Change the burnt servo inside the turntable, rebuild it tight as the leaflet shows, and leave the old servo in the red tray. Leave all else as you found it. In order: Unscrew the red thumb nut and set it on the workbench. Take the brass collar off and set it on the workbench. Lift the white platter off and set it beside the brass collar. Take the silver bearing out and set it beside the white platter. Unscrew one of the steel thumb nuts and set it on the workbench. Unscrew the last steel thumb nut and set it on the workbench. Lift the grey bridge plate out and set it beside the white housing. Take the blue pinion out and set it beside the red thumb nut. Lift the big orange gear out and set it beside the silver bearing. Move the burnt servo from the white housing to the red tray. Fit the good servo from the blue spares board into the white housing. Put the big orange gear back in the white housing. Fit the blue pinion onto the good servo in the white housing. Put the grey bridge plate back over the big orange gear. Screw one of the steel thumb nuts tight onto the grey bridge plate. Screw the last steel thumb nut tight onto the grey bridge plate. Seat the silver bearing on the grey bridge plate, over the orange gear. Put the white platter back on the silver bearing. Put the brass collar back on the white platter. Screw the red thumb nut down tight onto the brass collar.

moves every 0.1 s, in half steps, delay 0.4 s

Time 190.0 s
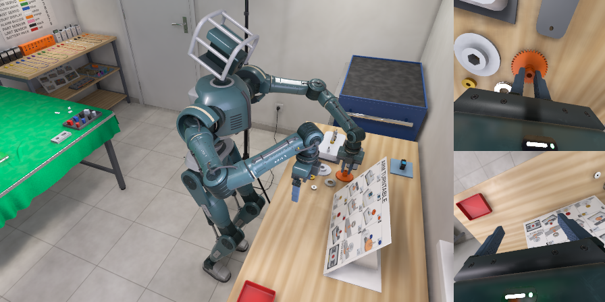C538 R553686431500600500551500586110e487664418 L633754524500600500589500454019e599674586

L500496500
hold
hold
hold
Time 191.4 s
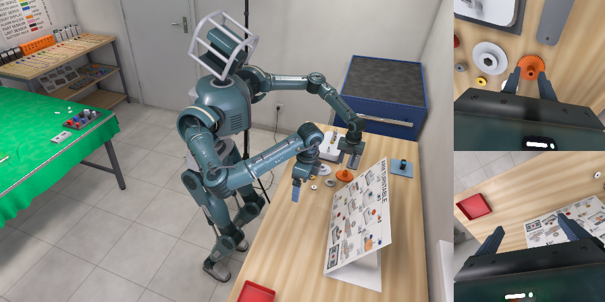C538 R553687431500600500551500586110e487664418 L633740533500600500589500454036e599667601

L506470603e466490579
L504470606
L504474602
L505500596502500501500
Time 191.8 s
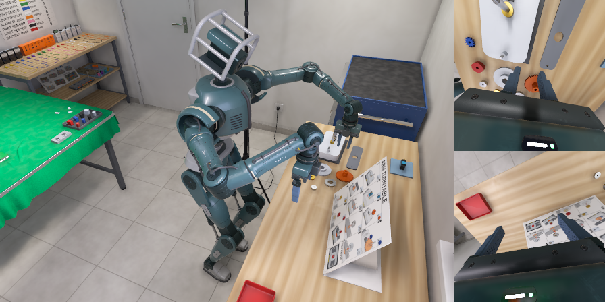C538 R553687431500600500551500586110e487664418 L634733556500600500589500454036e593663621

L504530584
L503556553
L500566522
L500554504
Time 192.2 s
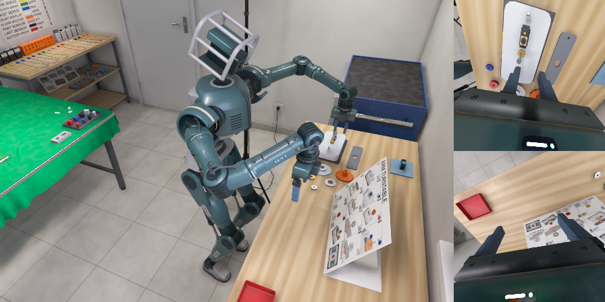C538 R553687431500600500551500586110e487664418 L635727579501600499588499453036e584663636

L500534500
L500514500500500500500
L500506500
hold
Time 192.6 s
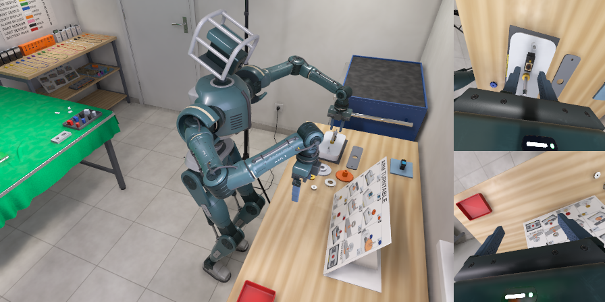C538 R553687431500600500551500586110e487664418 L635739588500600500588500453036e582666638

hold
hold
L498510499
L499520497500498500500
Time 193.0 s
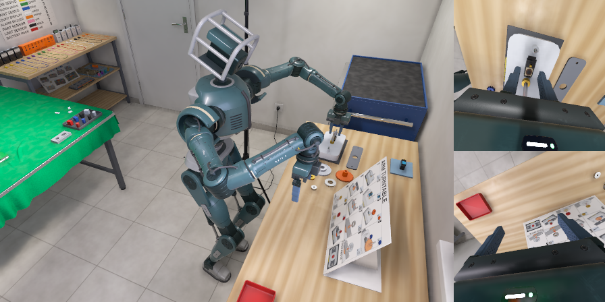C538 R553687431500600500551500586110e487664418 L635742588500600500588500453036e583666638

L500528500
L500528500e505500494
L500522500
L500512500
hold
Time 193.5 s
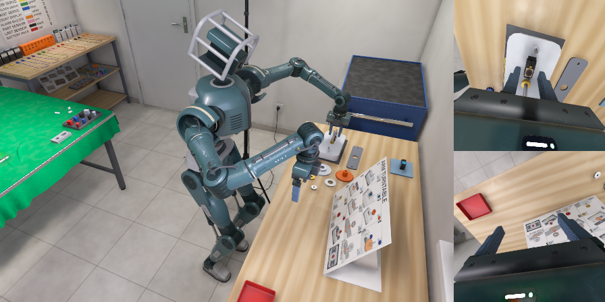C538 R553687431500600500551500586110e487664418 L635745588500600500589500454036e583667637

L500502500
hold
hold
L500500500500500500464
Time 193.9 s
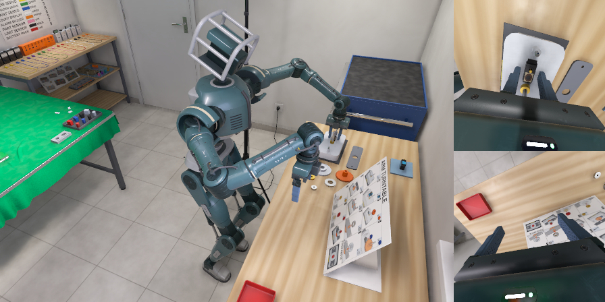C538 R553687431500600500551500586110e487664418 L635749588500600500589500454036e584667636

hold
hold
hold
hold
hold
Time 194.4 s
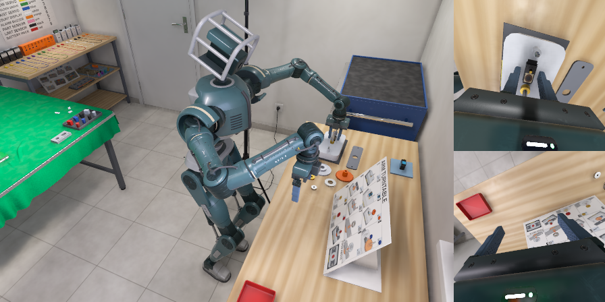C538 R553687431500600500551500586110e487664418 L635749588500600500589500454027e584667636

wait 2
L500484500
L500466500
L500450500
L500440500
L501428498
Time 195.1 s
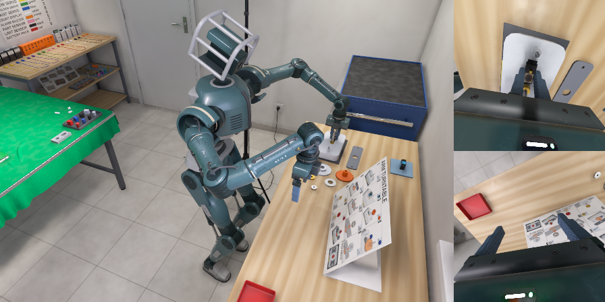C538 R553687431500600500551500586110e487664418 L635749588500600500589500454019e584667636

L501418498500498500500
L497410496500494500500
L493410492500486500500
L477424473500454500500e502480496
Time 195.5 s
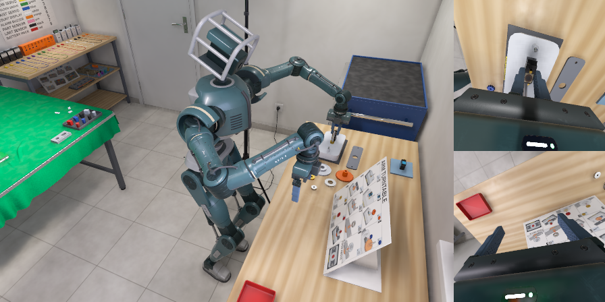C538 R553687431500600500551500586110e487664418 L635737588500600500589500454019e582665639

L462446455500422500500e507482490
L452472443500406500500e508484488
L449492440500400500500
L451500441500398500500
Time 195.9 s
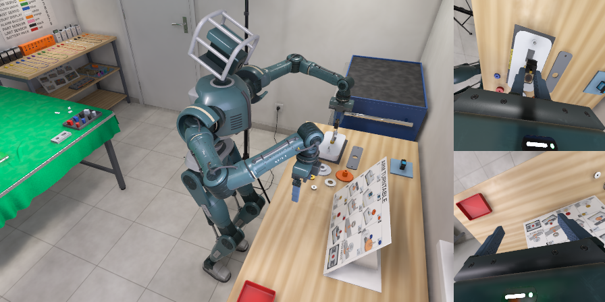C538 R553687431500600500551500586110e487664418 L634718587501600500593499463019e581661640

L452500443500402500500
L458500453498416499500
L467500462498432499500
L479502474499454502500
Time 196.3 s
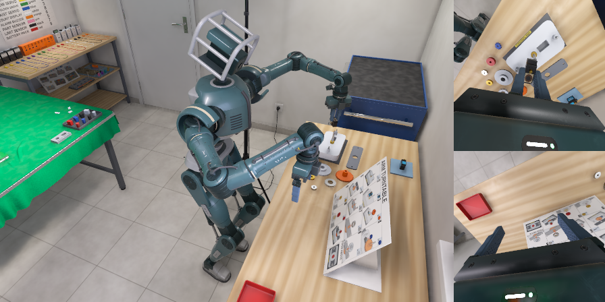C538 R553687431500600500551500586110e487664418 L623713574501600501595499533019e583659637

L487504485499474502500
L494502495500488500500
L498500499
hold
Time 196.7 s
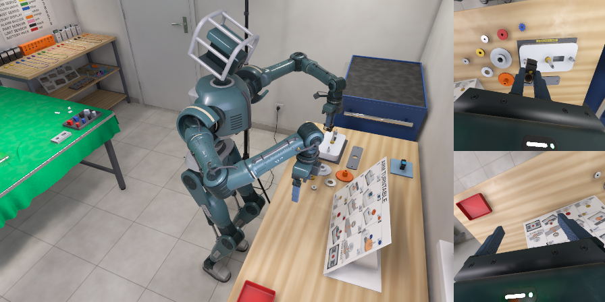C538 R553687431500600500551500586110e487664418 L615713565500600500561500579019e586658634

hold
B501500497
B502499485
B503496468
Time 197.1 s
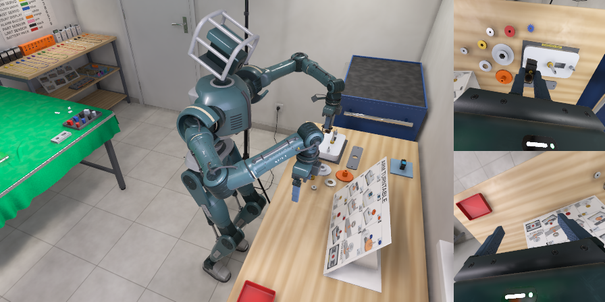C538 R553687431500600500551500586110e487664418 L614714563500600500555500584019e586658633

B505493452
B506491441
B506491437
B506491438
B506493445
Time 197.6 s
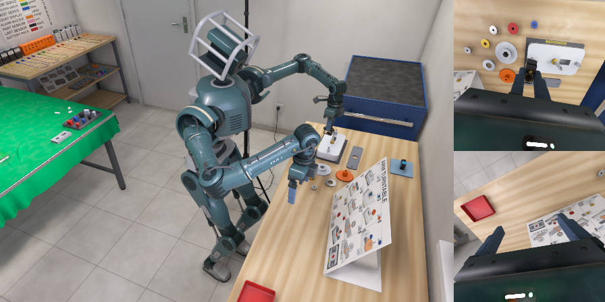C538 R546686425499600500557500582110e476664416 L615714554500600500560500580019e593658622

B504494458
B502496474
B501499491
B500500498
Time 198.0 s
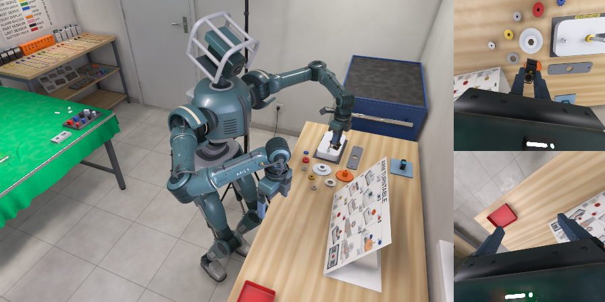C538 R522687410500600500571500570110e452664414 L614714523500600500574500567019e605658595

B500500498
B501500496
B501499494
B501499492
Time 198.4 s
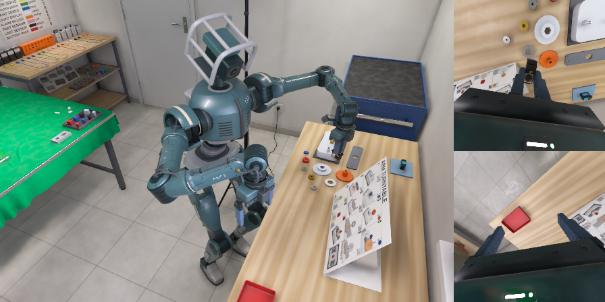C538 R513687406500600500576500565110e446664415 L612713513500600500578500562019e608658588

B501499491
B501498490
B501498488
B501498486
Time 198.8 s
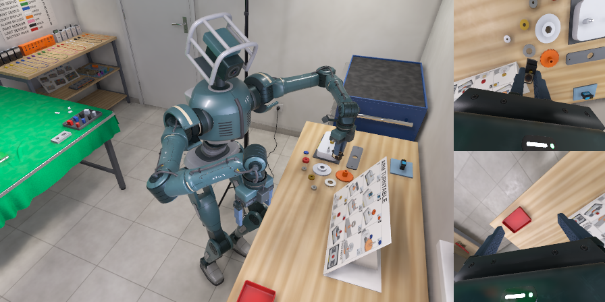C538 R511687406500600500577500564110e444664415 L612714511500600500579500561019e608658586

B502498485
B502498485
B502498485
B501498484
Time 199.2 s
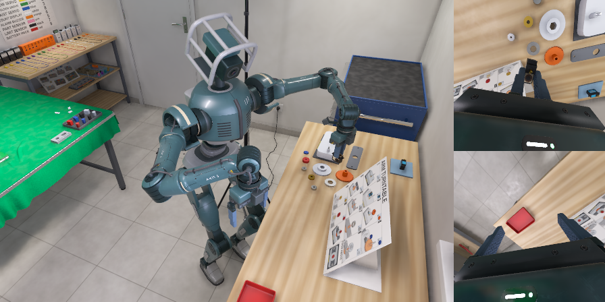C538 R506687404500600500579500562110e439664416 L611714506500600500581500558019e610658580

B501498483
B502498482
B502497482
B502497482
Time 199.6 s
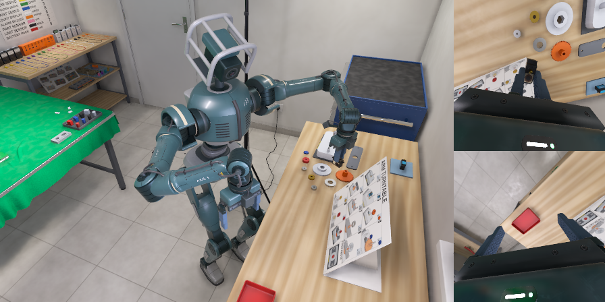C538 R500687402500600500581500558110e433664417 L609714499500600500584500555019e611658573

B502498483
B502498484
B502498484
B501498484
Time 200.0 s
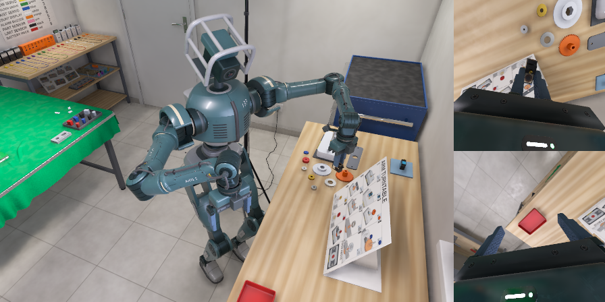C538 R492687400500600500585500553110e426664418 L606714490500600500587500550019e613658564

B501498485
B501498487
B502498488
B502498488
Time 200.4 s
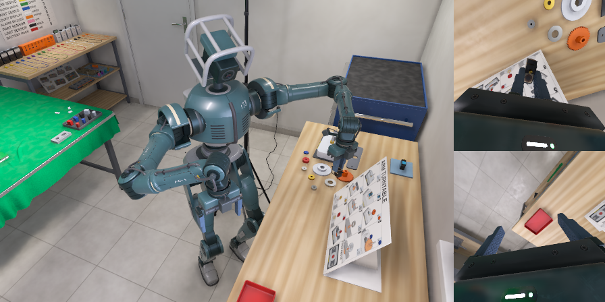C538 R485687398500600500587500549110e420664420 L603714483500600500589500545019e614658557

B501499489
B500499491
B501499494
B501499495
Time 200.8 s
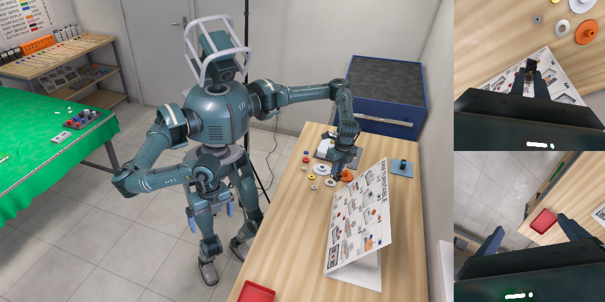C538 R479687397500600500589500546110e415664421 L601714477500600500591500542019e614658550

B500499496
hold
hold
hold
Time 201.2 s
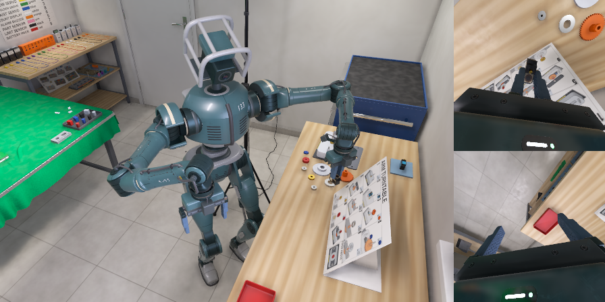C538 R475686397500600500590500544110e413664422 L599714474500600500592500540019e614658548

B501500499
B501500498
B500500497
B500500497
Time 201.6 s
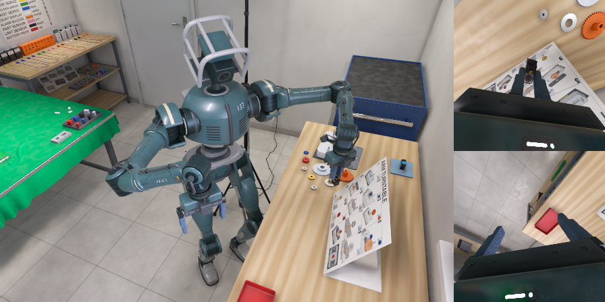C538 R474687397500600500590500543110e412664423 L598714473500600500592500539019e614658547

B500500497
B501499496
B501499495
B501499495
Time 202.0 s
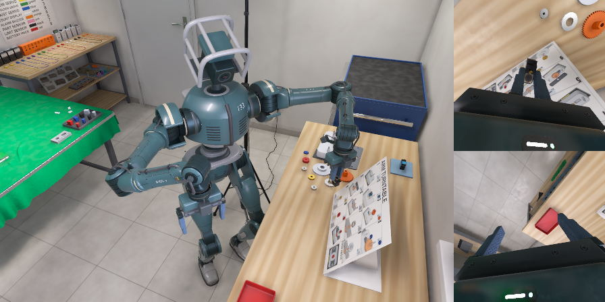C538 R473687397500600500591500542110e411664423 L598714472500600500592500538019e614658545

B500499495
B500499494
B500499493
B501499493
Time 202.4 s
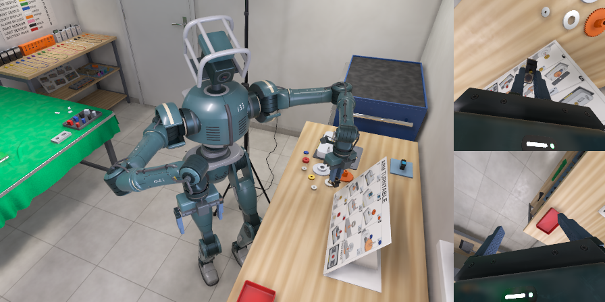C538 R471687396500600500591500541110e410664423 L597714470500600500593500537019e614658543

B501499493
B501499493
B501499492
B501499492
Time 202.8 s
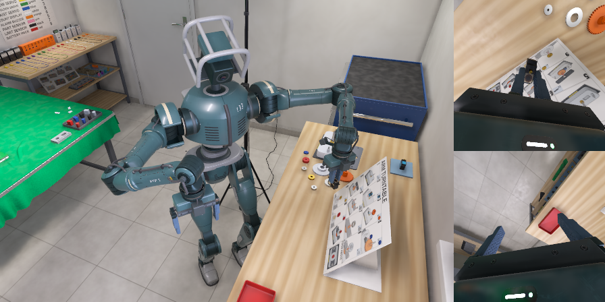C538 R468687396500600500592500539110e407664424 L596714468500600500593500536019e614658540

B501499492
B501499491
B501499491
B501499491
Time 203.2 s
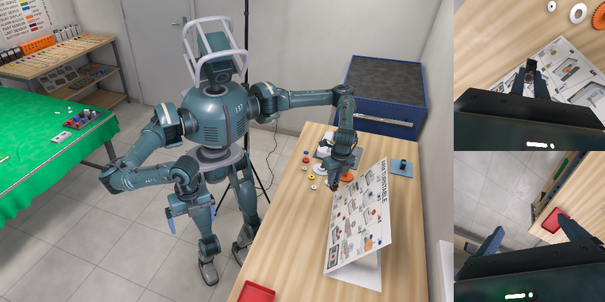C538 R465687396500600500593500537110e404664426 L594714464500600500594500533019e614658536

B501499491
B501499491
B501499491
B501499491
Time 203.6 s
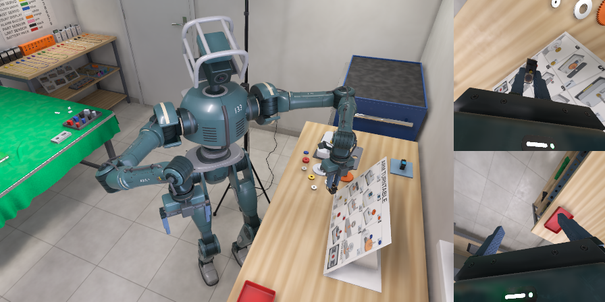C538 R461687396500600500594500535110e401664427 L592714461500600500595500531019e614658532

B501499492
B500499492
B500498492
B501498492
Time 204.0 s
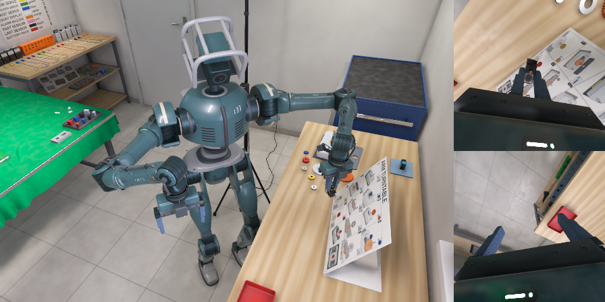C538 R457687396500600500595500532110e398664429 L590714457500600500596500528019e613658528

B501499492
B501500492
B501499492
B501499493
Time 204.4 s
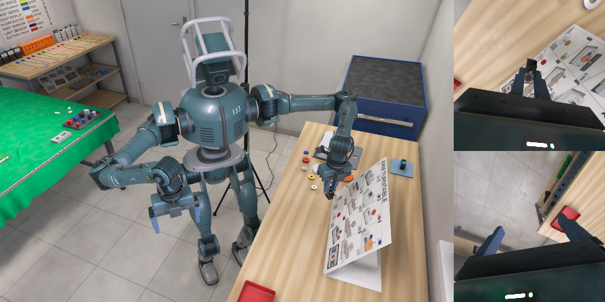C538 R453686396500600500595500530110e395664430 L587714454500600500597500526019e613658524

B501499494
B501499494
B500499494
B500499495
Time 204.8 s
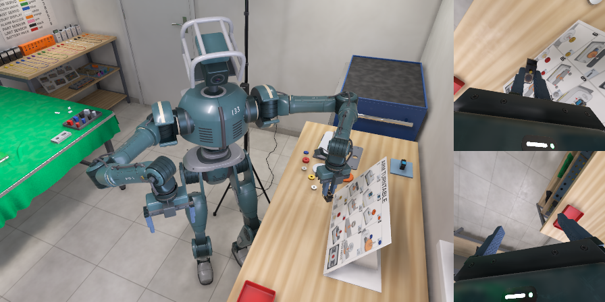C538 R450686396500600500596500528110e393664431 L585714451500600500597500524019e612658521

B500500495
B501500496
B501499496
B500499497
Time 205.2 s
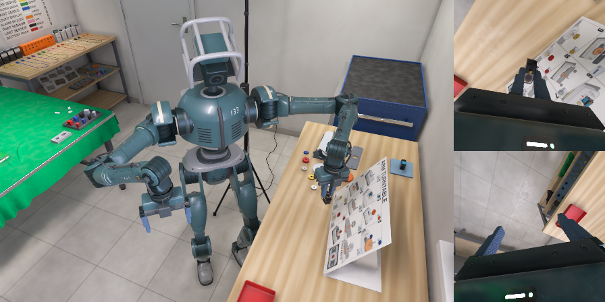C538 R447687396500600500597500526110e391664433 L583714448500600500598500522019e612658518

B500500498
B500500498
hold
hold
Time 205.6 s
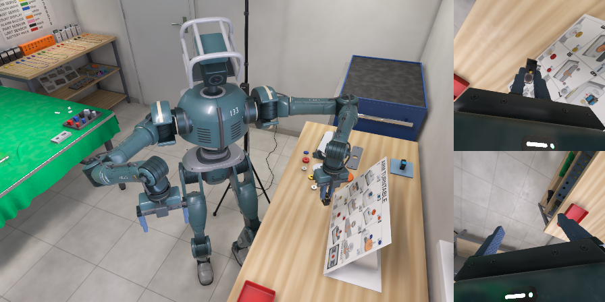C538 R445687396500600500597500525110e389664434 L582714447500600500598500520019e611658516

B501500497
B501498488
B502496475
B504495461
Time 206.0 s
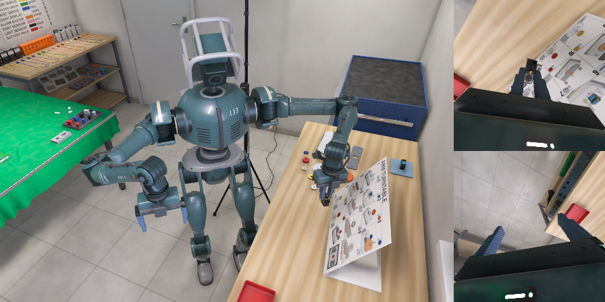C538 R445687396500600500597500524110e389664434 L582714446500600500598500520019e611658516

B506493449
B506491439
B506490433
B507490429
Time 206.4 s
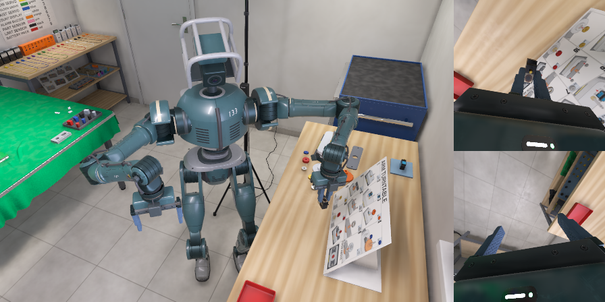C538 R437686397500600500598500519110e382664439 L577714440500600500599500515019e609658505

B507490427
B507490428
B507491432
B506491439
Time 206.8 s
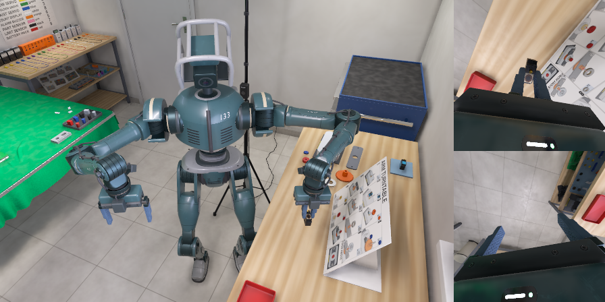C538 R413687402500600500600500503110e367664451 L558714422500600500600500499019e602658483

B505493448
B504494458
B503496472
B501498486
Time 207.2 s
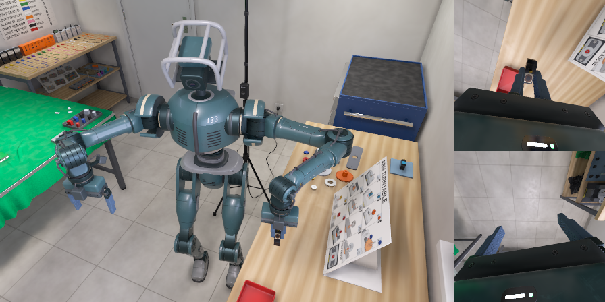C538 R380687417500600500598500479110e346664478 L525714401500600500597500475019e581658447

hold
L502500501
hold
hold
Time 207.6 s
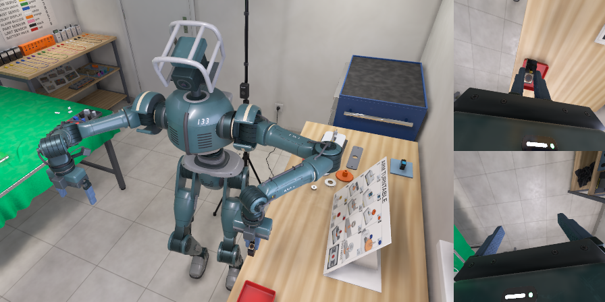C538 R367687427500600500595500468110e340664489 L509714395501600500593500464019e571658437

hold
hold
L503512486
L502528468
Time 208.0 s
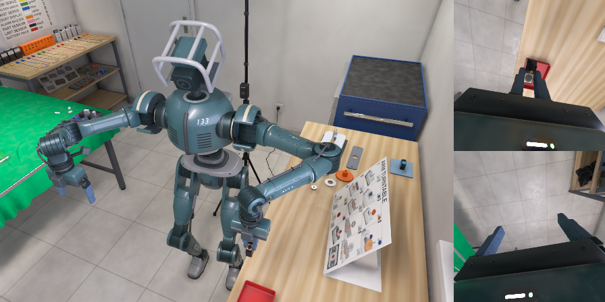C538 R367687427500600500595500468110e340664488 L509714395500600500593500464019e571658437

L505552449
L506570434
L507578426
L507578426
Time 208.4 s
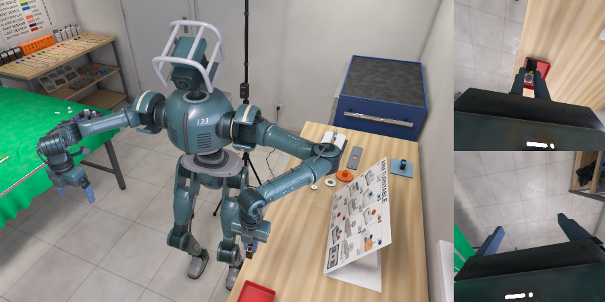C538 R367687427500600500595500468110e340664489 L509715393500600500593500464019e571658436

L506572432497498501500
L506560443e462516473
L504542464e473512482
L501526485
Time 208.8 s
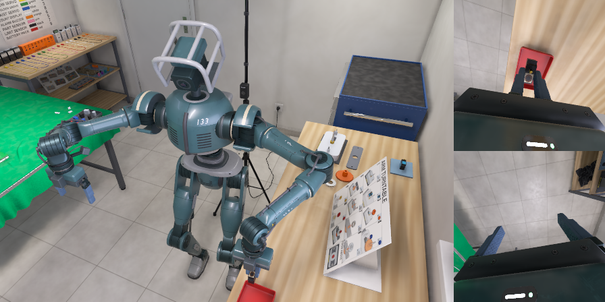C538 R367687427500600500595500468110e340664489 L511733376500600501593500464019e563664429

L500514496
L499506497500500500500
hold
hold
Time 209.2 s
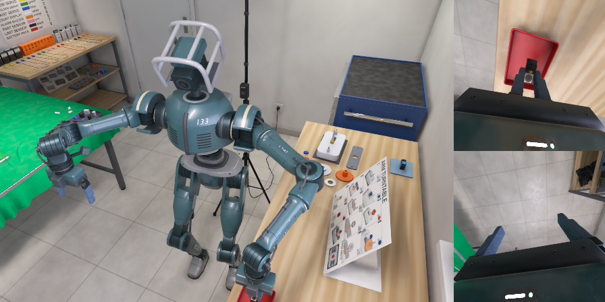C538 R367686427500600500595500468110e340664489 L512743368500600500594500465019e557667425

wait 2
L500512500
L500524500
L502530501
L502528501
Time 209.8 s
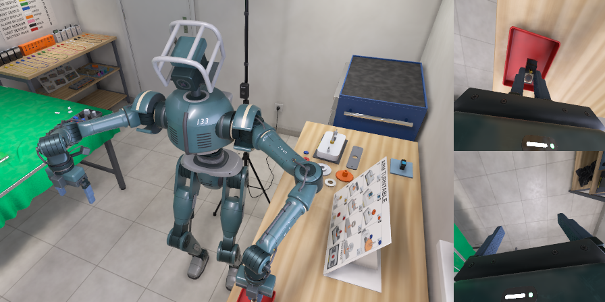C538 R367687427500600500595500468110e340664489 L511743367500600500594500465019e556668424

L499524502
L499520502
L500516500
L501512498
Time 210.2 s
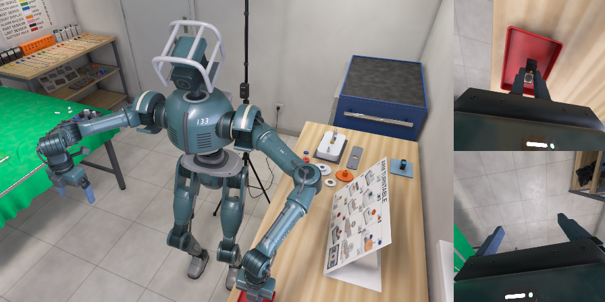C538 R367687427500600500595500468110e340664489 L512749367500600500594500465019e556670424

L500506500
hold
hold
L500504500500500500514
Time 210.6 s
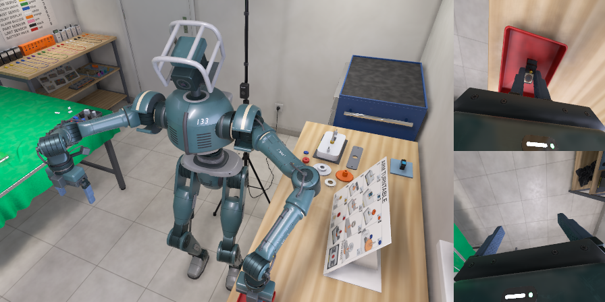C538 R367686427500600500595500468110e340664489 L512752368500600500594500465019e555672424

L500502500
L500500500
hold
hold
hold
